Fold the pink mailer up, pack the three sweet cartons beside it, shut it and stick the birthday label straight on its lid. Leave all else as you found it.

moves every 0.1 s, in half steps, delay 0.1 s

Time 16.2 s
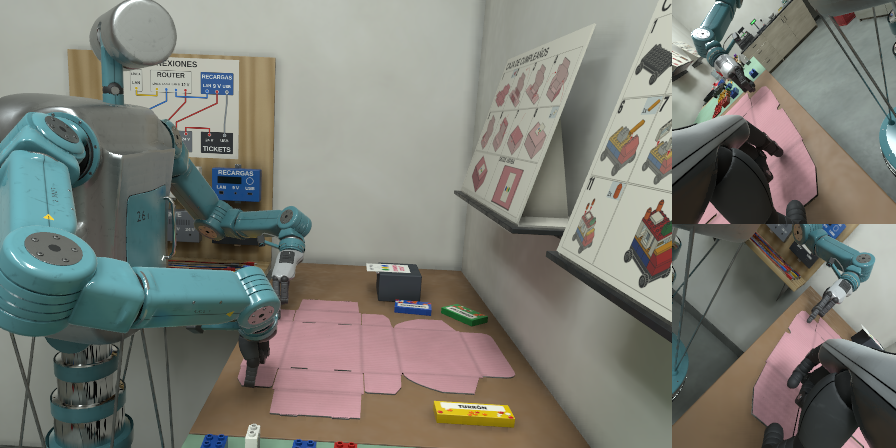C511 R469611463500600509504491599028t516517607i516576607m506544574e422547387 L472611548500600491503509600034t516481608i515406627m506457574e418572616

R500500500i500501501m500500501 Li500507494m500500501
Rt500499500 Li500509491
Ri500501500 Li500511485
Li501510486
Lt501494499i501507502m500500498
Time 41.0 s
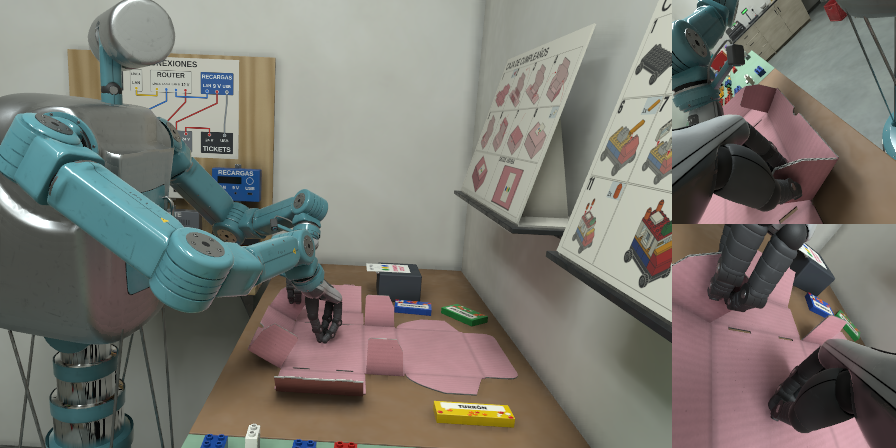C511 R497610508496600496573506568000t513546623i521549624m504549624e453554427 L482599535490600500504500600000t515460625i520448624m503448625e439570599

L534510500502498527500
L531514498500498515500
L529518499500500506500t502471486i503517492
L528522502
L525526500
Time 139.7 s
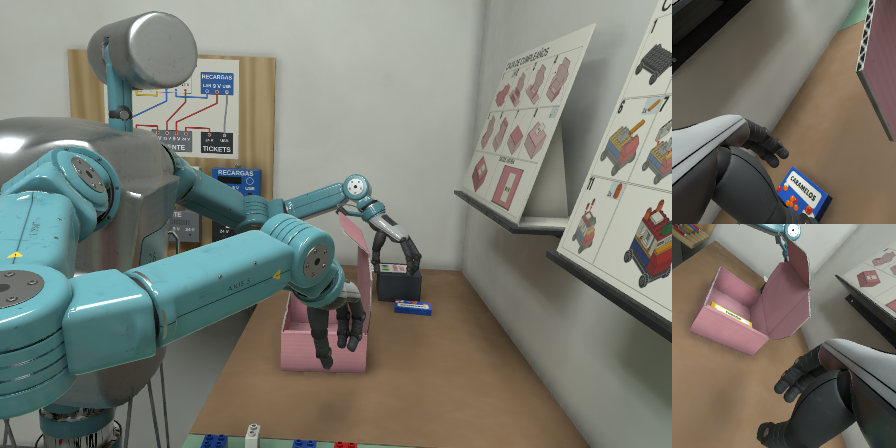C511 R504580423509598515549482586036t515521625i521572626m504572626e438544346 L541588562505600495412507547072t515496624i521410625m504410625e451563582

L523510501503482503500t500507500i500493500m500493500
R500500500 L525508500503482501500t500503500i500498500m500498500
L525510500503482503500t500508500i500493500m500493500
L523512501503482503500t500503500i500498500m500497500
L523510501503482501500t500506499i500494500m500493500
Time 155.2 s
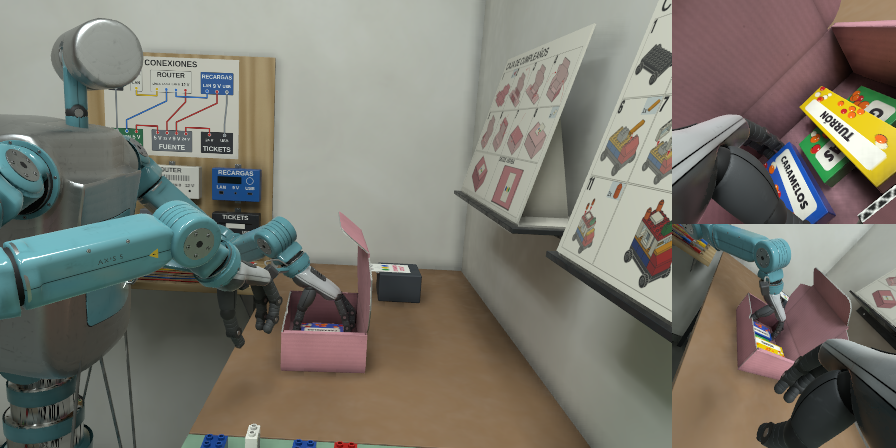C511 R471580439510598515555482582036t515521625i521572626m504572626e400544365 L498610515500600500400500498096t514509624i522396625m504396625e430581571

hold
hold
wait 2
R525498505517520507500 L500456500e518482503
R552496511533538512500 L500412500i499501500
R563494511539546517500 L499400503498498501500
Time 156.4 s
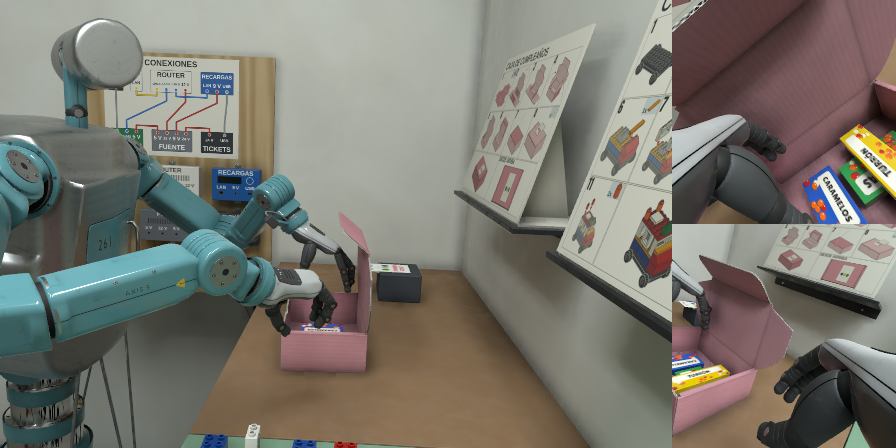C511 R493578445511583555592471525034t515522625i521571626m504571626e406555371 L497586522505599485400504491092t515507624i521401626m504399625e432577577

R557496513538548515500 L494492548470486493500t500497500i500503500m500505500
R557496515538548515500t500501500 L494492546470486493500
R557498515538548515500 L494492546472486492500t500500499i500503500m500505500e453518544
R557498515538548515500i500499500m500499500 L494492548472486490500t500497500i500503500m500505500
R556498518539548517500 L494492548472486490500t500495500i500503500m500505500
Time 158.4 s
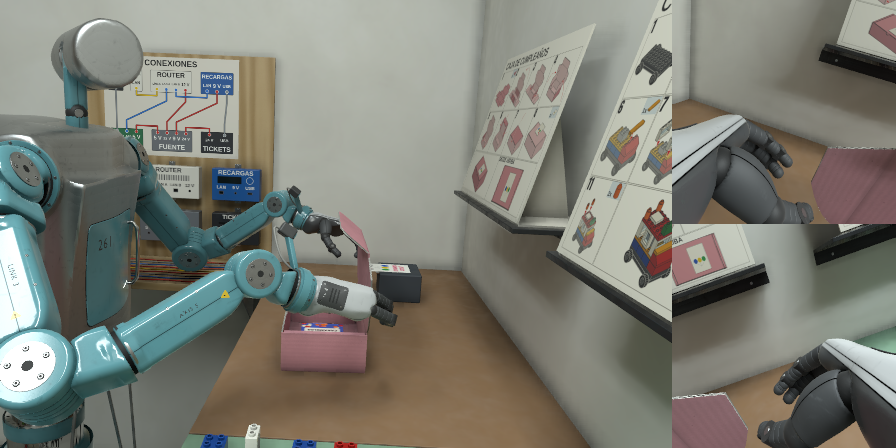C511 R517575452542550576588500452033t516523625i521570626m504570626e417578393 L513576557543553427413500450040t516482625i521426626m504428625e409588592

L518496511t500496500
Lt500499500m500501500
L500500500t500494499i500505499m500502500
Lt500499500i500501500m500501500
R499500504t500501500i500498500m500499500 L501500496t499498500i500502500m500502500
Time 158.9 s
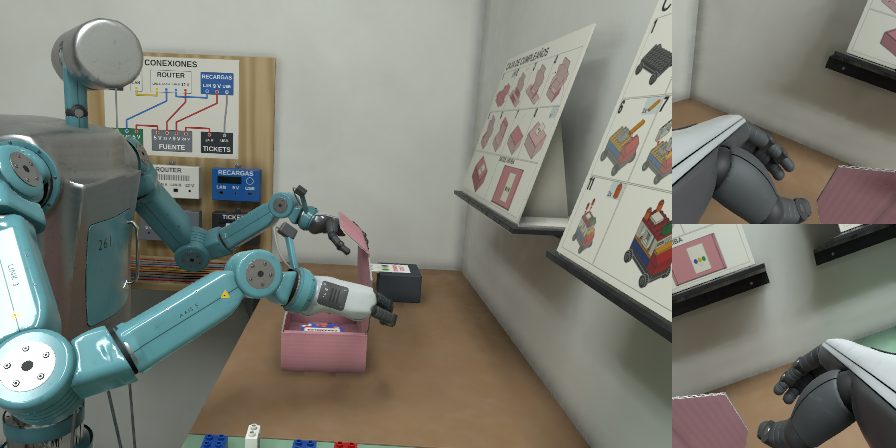C511 R517575452542550576588500452033t516523625i521570626m504570626e417578393 L515575559544550426414500449030t516476624i521432625m504431625e409588592

R500500519t500502500m500498500 L502500472t500499500i500501500m500501500
R501500535t500503500i500497500m500497500 L502500449t500493499i500505499m500502500
R501500544t500504499i500496499m500498499 L505500437t500496500i500503500m500504500
R500500546500502500500t500508498i500493498m500497499 L503500438t499500500i500501500m500501500
R500500544t499501500i500498500m500499500 L502500461t500495499i500504499m500502499
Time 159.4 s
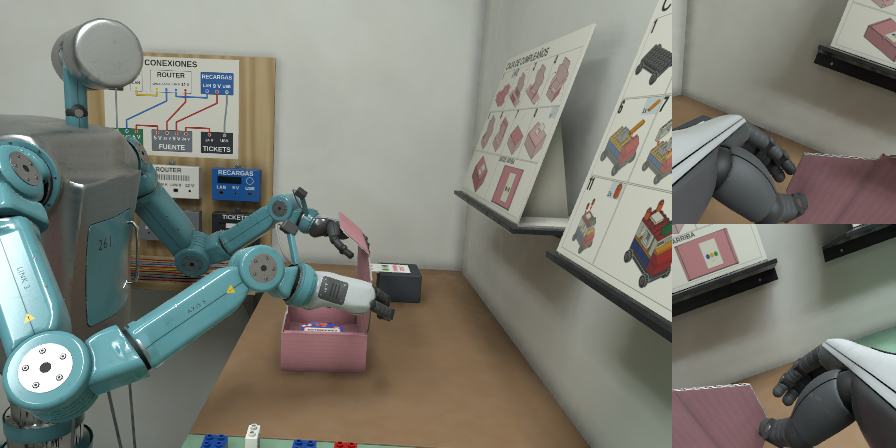C511 R518575461542550576587500451024t516528624i521565625m504567625e419581400 L516575546544550426414500449023t515473624i521435625m504434625e412590584

R499500542t500505499i500496499m500498499 Lt500499500i501500500m500501500
R500500527t501510498i500494499m500496499 L500500500t500496500i500503500m500502500
Rt500499500i501500500m499500500 Lt501492498i500505499m500503499
R500500500t500503499i500498500m500498500 Lt500501500i500499500m500501500
Rt499496502i500501501m500499501 Lt500501501i500501501m500502501
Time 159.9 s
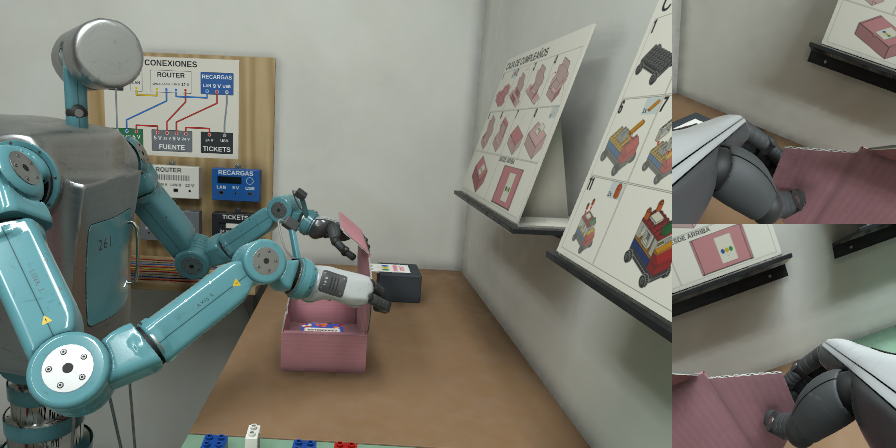C511 R518575466542550575587500451016t516532623i521561625m504565625e421583404 L516575545545550426414500449013t516466623i521440624m504436624e413590583

Rt499500502i500498501m500496501 Lt499500502i500502501m500503501
Rt499501502i500497501m500496501 Lm500504500
Rt500505500i500496500m500495500 Lt500495500i500506500m500506500
Rt500507500i500494500m500494500 Lt500494500i500505500m500505500
Rt500507500i500494500m500494500 Lt500494500i500506500m500505500
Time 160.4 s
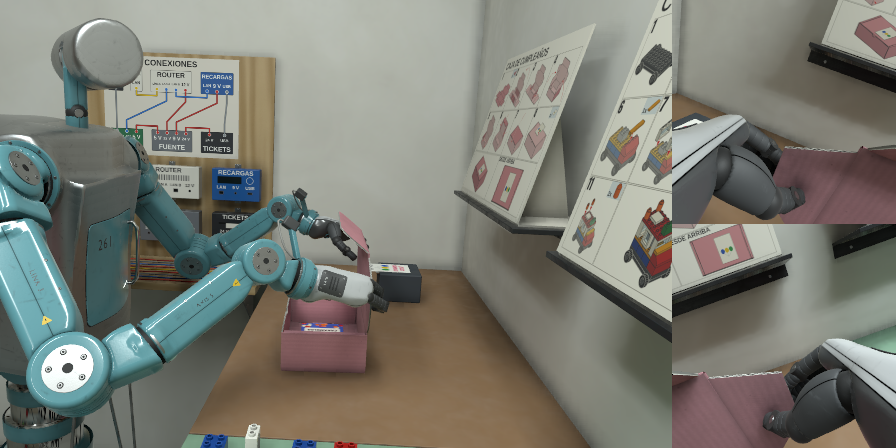C511 R518575467542550576587500451007t515536625i521557626m504559626e421583404 L516575545545550426414500449007t515465625i521444626m504442626e413590583

Rt500505500i500494500m500494500 Lt500495500i500506500m500500499
Rt500504499i500497499m500498499 Lt500497499i500503499m500502499
Rt501511495i500494497m500496497 Lt501490496i499506497m500504498
Rt502518492i499491495m500495496 Lt502483493i499511494m500506498
R498500501502502499500t502519492m500494496 L497500499499496498500t503479492i499509495m500505498
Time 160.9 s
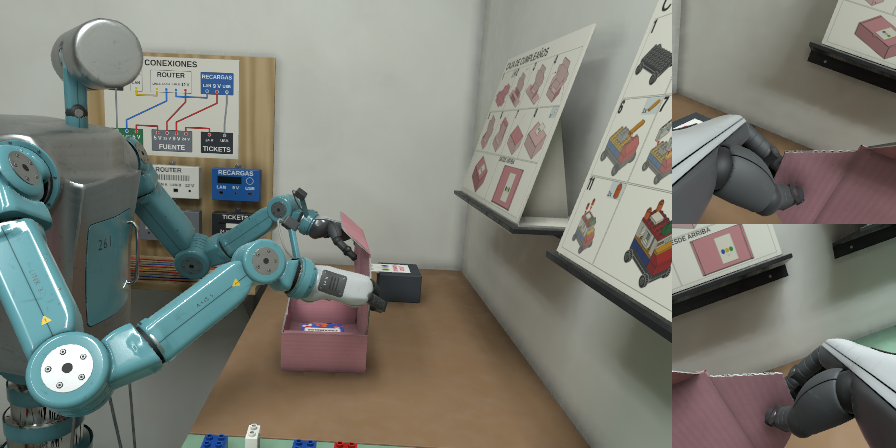C511 R517575467542550576587500451000t515539624i521552625m504556625e421583404 L516575545544550426414500449001t515463625i521450626m504446624e413590583

R482502504505516496500i499491496m501493497 L486502496497486497500t502478492i499509495m500506498
R467504509508530493500 L470504493492474494500t502480493
R461504515512536492500e458552558 L463504489489468493500t503482494i499511496m501508497e453540446
R463504522511536490500t503516494m500492496e459548570 L465504482489466491500m501509496e455534445
R469504533511536490500e462544586 L471504474489466491500e458528442
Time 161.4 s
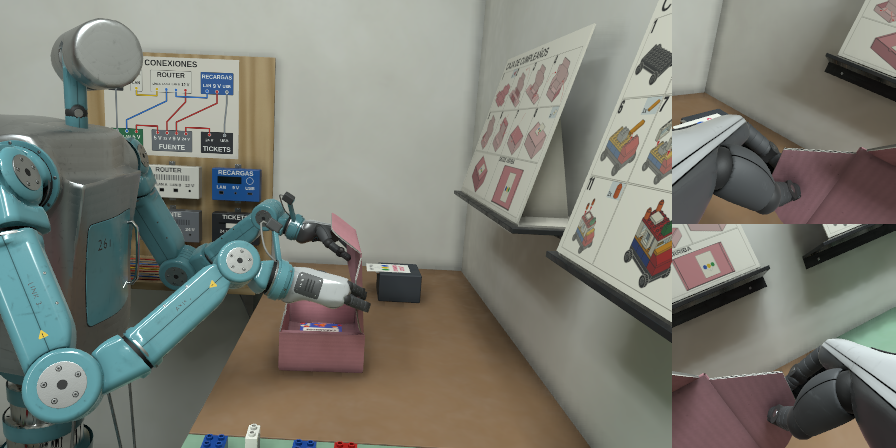C511 R511576468563541566573499431000t514541623i521553625m505557626e412593415 L510575543563543435428500431000t514459624i520448626m504444626e404598573

R473504540511536490500e473532584 L474504464491468490500e465522436
R479504547509536489500i499488495e490516568 L478504459491468490500t503485494i500514494m501509496e469518430
R486504547507534489500e507504554 L484506457493466490500e476512426
R492502540507528489500m500495499e518496543 L492504454492466488500m500505498e482506426
R495502531506522492500e520494529 L494504456492470488500e489500434
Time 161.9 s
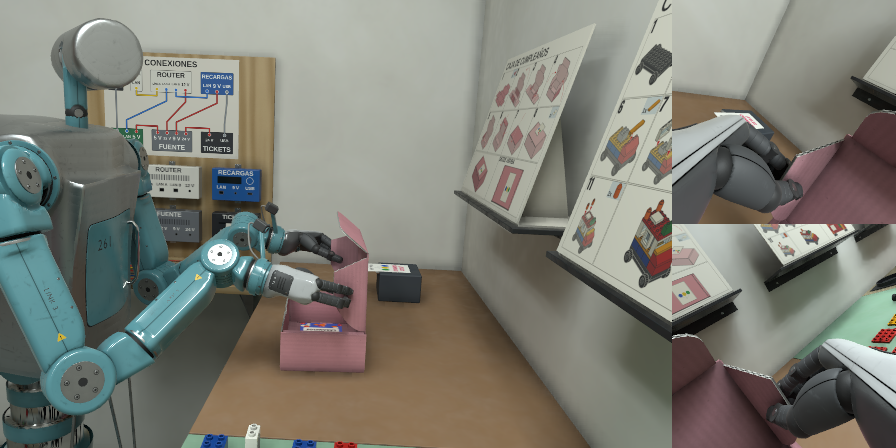C511 R506576476584530545547500412000t516540624i522554625m504553623e410598432 L505576536584531456454500411000t516461624i521447626m504448624e396602555

R492504521503510495500i498488495m500498499e509498514 L493506465495482491500e491500467
R487510517503500495500e492504501 L486510477498496492500e488502502
R477520514505496490500 L479520486494502489500e474506529
R470532510507496483500 L471530488493504483500e461508542
R467542509510496480500 L469542489491504480500e454508546
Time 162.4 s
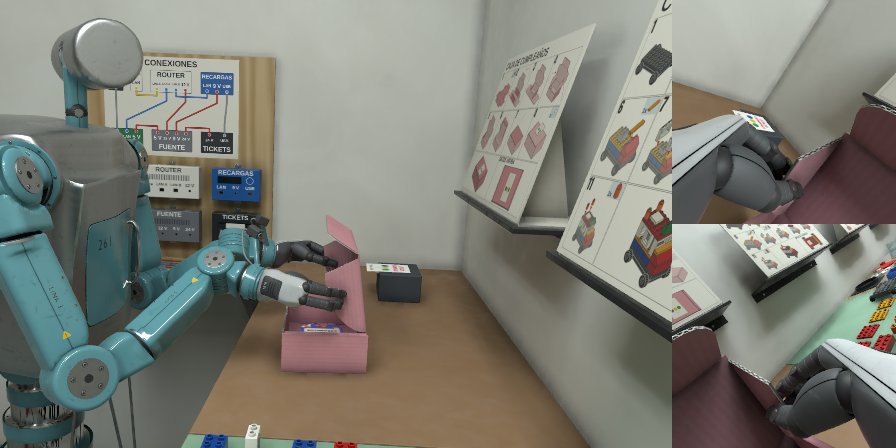C511 R502579478590519540541499409000t515541624i521556626m504556624e406599431 L501579533591520464464501407000t516460624i521446626m504446625e390603556

R469550508510496480500m500494498 L470550491489506478500e455506542
R475556506510494484500 L474556492490508482500e458504532
R481556506507492489500 L481556493494508489500
R490540507503492495500 L491540492496506495500t501484494i498514494m501508496
L498522494498506501500
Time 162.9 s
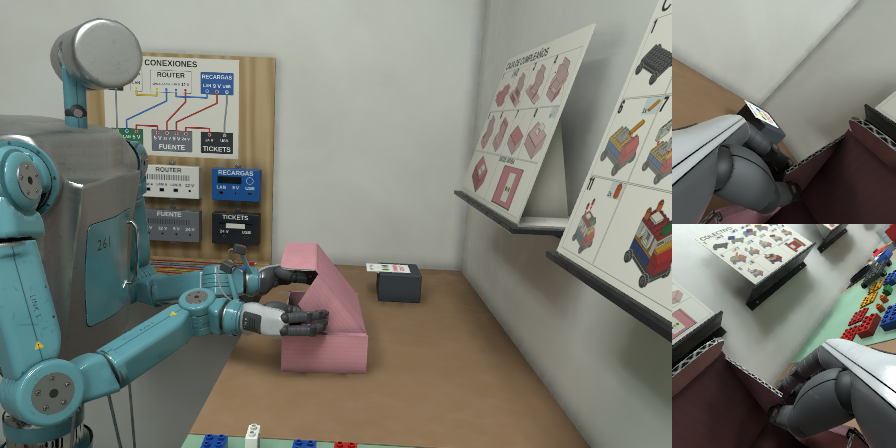C511 R496588477591502542542499409000t515541623i521556626m504557626e397601427 L494588533593502462462501407000t514461624i521446626m504445626e380604562

L502512493
hold
Rt502511496i499489496m501494497 L503508495
R502508508t501504499i500496499m500498499
R502508506t500499500i500501500m500501500
Rt500499500i500501500
R503504503t500501500i500499500
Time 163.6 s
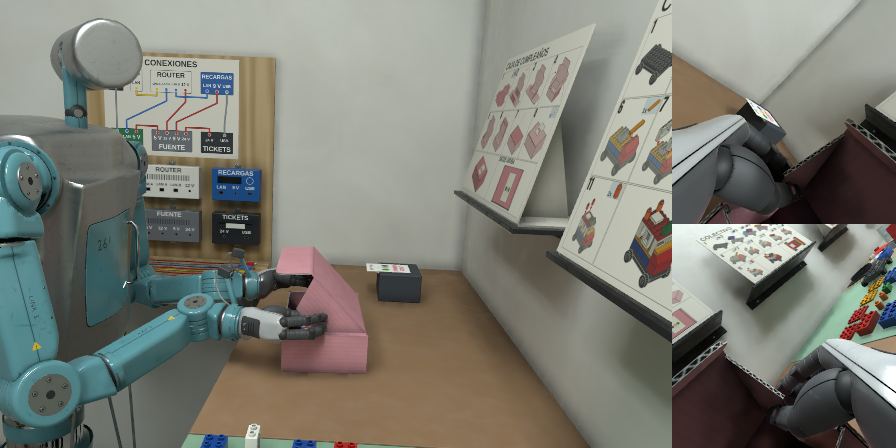C511 R495589477590503543543500410004t515540624i521558626m504558626e397601426 L494589533592502462462501408000t514461624i520446626m504445626e380604562

Rt499500500i500499500
R503502501t500498500i500501500m500502500 Lt504483494m501509495
R500502500t500491500i499509499m500508499
R492502501t500495500i499502499m500502500
R462500500t500493500i499506498m500506499
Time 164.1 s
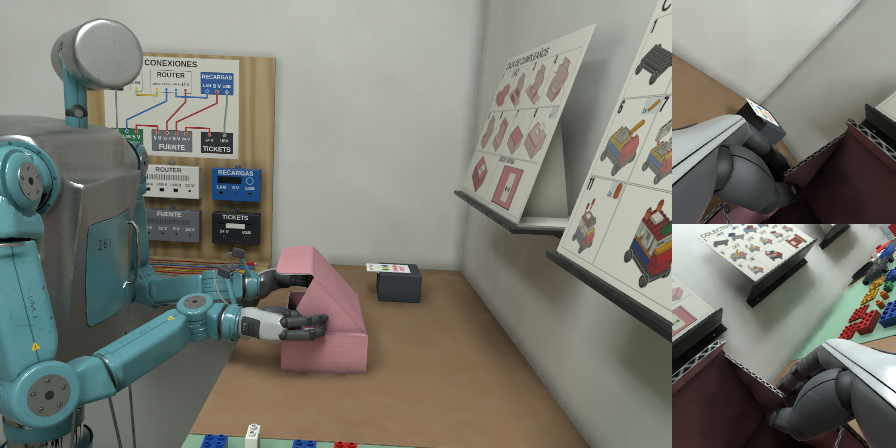C511 R495589477590503544544500410013t515535624i521563626m504563625e396601425 L495589533592502462461501408000t515461624i520446626m505446625e380604562

R434496492i500501499m500501500
R440492465t500492501i501506500m500506500e456496453
R466486435501498502500t501496500i501502500m500502500e471486430
R503470430494490508500t501493500i500505500m500505500e498474416
R532450441488478514500t501498500i500501500m500501500e532462412
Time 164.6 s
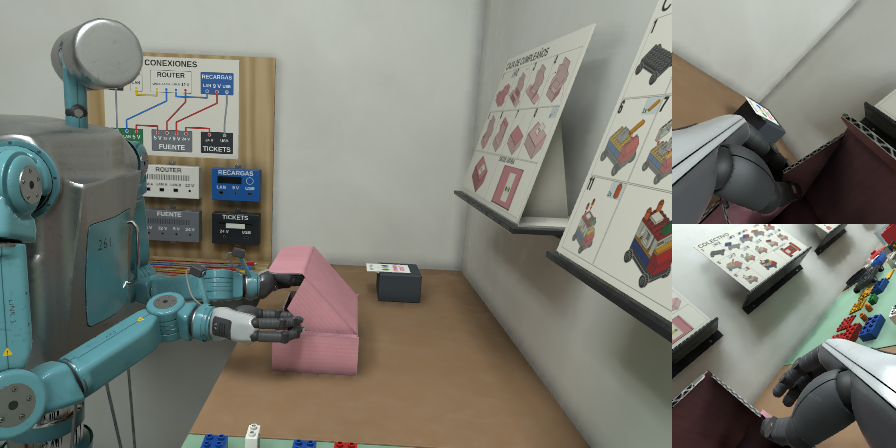C511 R483587468589505545545500411026t515527624i521567625m504568625e388599411 L495589533592502461461500408000t515461624i520447626m505446624e380604563

R554432466484468522500t500494500i500506501m500506500e572448412
R565422485479460528500t500498500i500502500m500502500e604430420
R563420511477456533500t500494500i500507500m501507500e620414436
R553424533476454535500t500499500i500501500m501501500
R540432559476452535500t500494500i500506500m500506500
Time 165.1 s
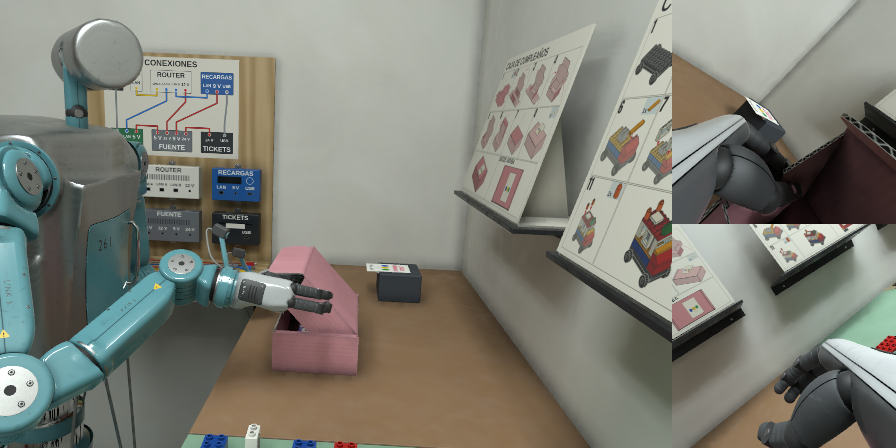C511 R497569465565534568572500431039t515521624i521574625m504574625e415580394 L495589533592503461461500408000t515461624i520447626m505446624e380604563

R528442581476450535500t500498500i500501500m500501500
R517456598474450536500t500493500i500506500m500506500
R509468606473452534500t500499500i500501500m500501500
R503486613475452533500t500494500i500506500m500506500e588432583
R495502615476452535500t500499500i500501500m500501500
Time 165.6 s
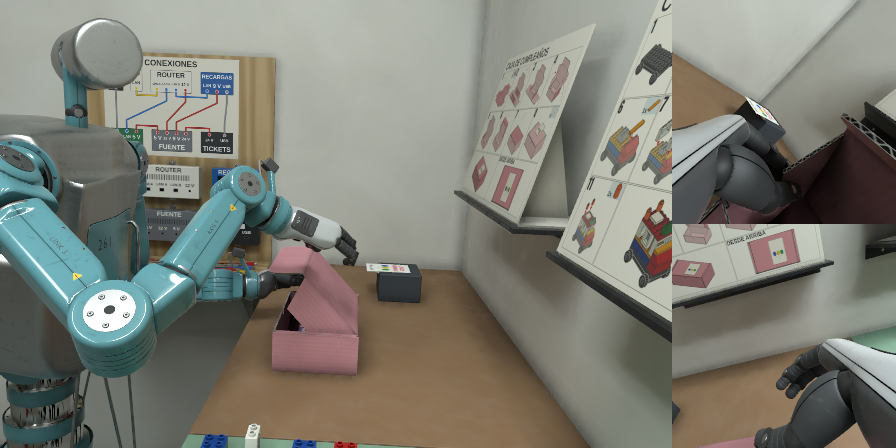C511 R501558489516564575593514467048t515515624i521578625m504579626e442560408 L495589533592502461461500408000t515461624i520447626m505446624e380604563

R491514614476452535500t500493500i500506500m500506500
R488524613475454533500t500499500i500501500m500501500
R486532595481464527500t500494500i500506500m500506500
R485536570489476518500t500494500i500506500m500505500
R490532539495488510500
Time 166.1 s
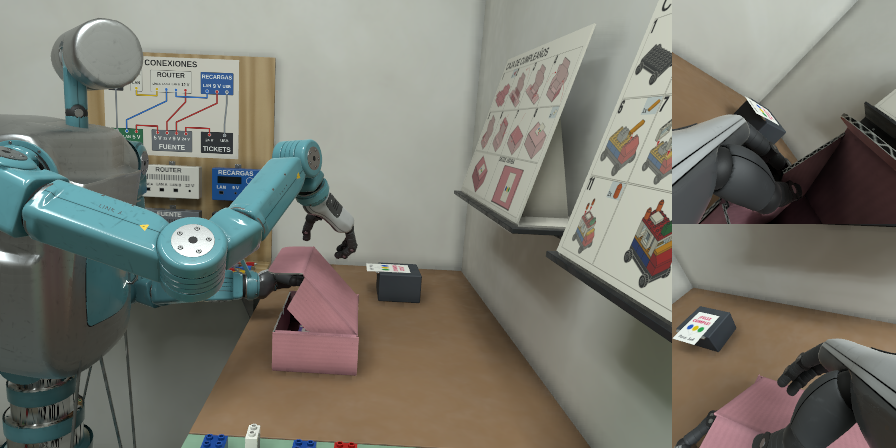C511 R496563516468576557592539500060t515510624i521584625m504585626e453550434 L495589533592502461461500408000t515461624i520447626m505446624e380604563

R495520518499498504500
R497510505
R500504500
hold
hold
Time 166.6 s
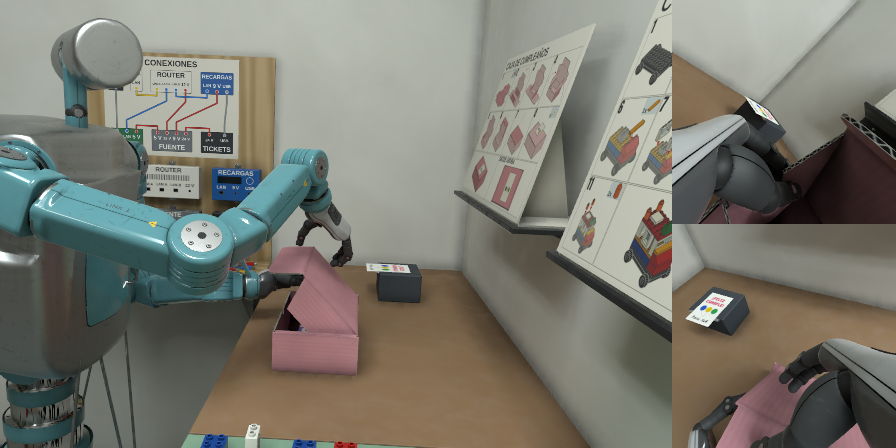C511 R494567520464575555591542502068t515505624i521588625m504588625e453551436 L495589533592503461461500408000t515461624i520447626m505446624e380604563

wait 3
R502500499
hold
hold
L500500500500500500500
hold
hold
R500500500
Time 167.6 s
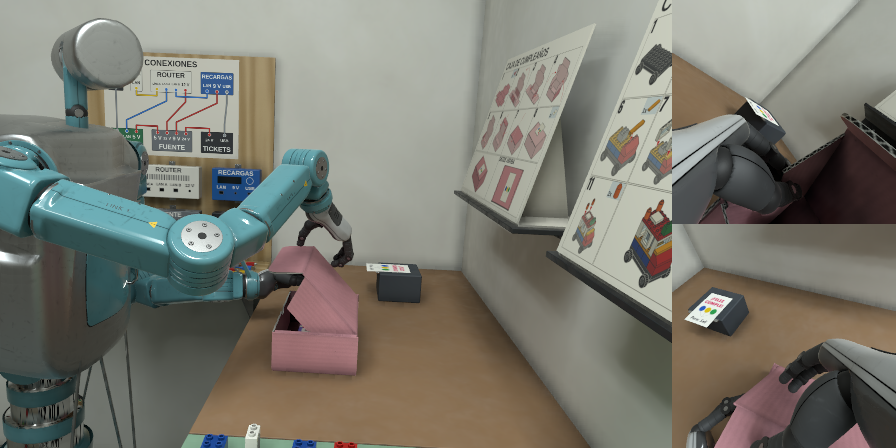C511 R495567520464575555591542502068t515505624i521588625m504588625e453551436 L495589533592502461461500408000t515461624i520447626m505446624e380604562

Lt502484494
R491506499497502490500 L502504499t501492498i500506498m500504498
R479512499493506477500 L501506497501502502500t500501500i500499500m500499500
R475516500490508470500
R479516500490506470500 Lt500499500m500501500
R486512502493504477500 L502502499501502502500t500499500m500501500
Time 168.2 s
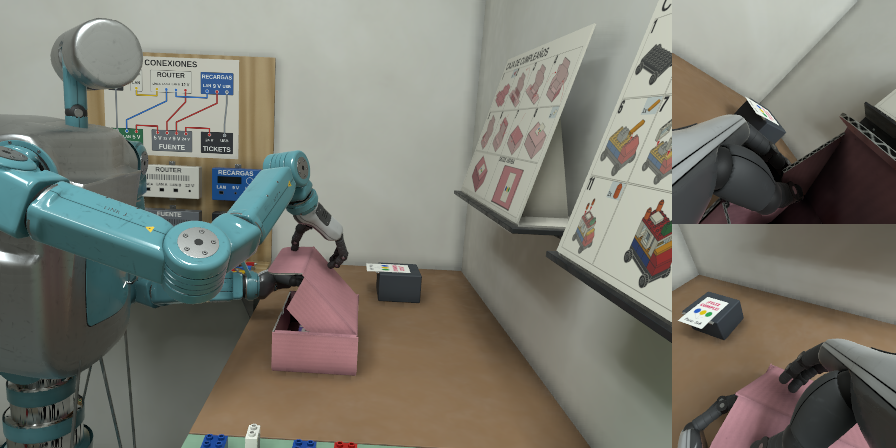C511 R491570519481583552597525496068t515505624i521588625m504588625e451554432 L495589533592503461461500408002t515463625i520445626m505445625e380604562

Lt500501500i500499500m500499500
Lt500507500i500490500m500492500
Lt500509499i501488500m500490500
Lt500506499i501492499
Lt500502500i501499500m499498501
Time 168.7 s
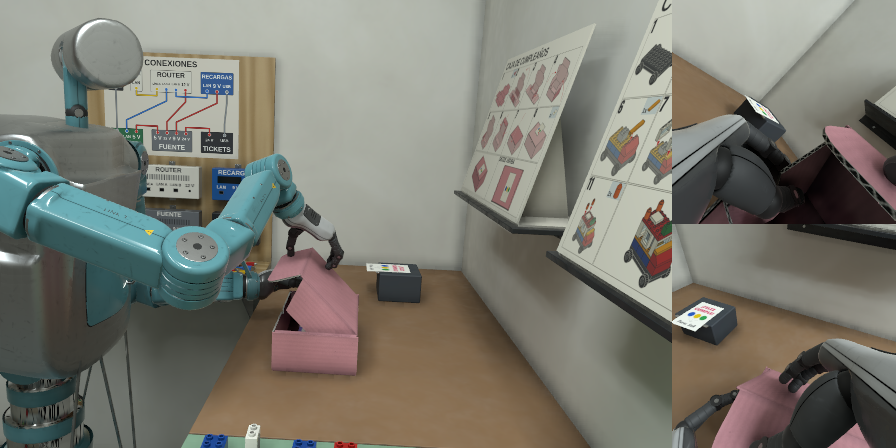C511 R490571520487585551598518494069t515505624i521588625m504588625e451554432 L495590532592504460460500408017t515469624i520436626m505437625e380604563

Rt499501500 Lm499501500
Lt500501500i501500500m499500500
L498498501t500502500i500499500m500498500
L496498499t501500500i500500499m501500500
L473498502t500503500i500497500m500497500
